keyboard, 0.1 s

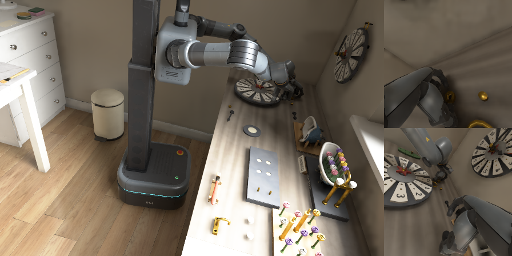R 541 652 1171, 1 100 0, 85 0 53, 21, tips 17 20 108, 26 72 109, 6 44 75, -13 40 67. L 740 764 1446, 0 100 -1, -96 0 -27, 23, tips 17 -19 107, 26 -74 109, 6 -44 75, -13 -40 67. Base. Camera 1530, 9 60 80, 99 -15 0

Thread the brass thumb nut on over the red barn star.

L> f3
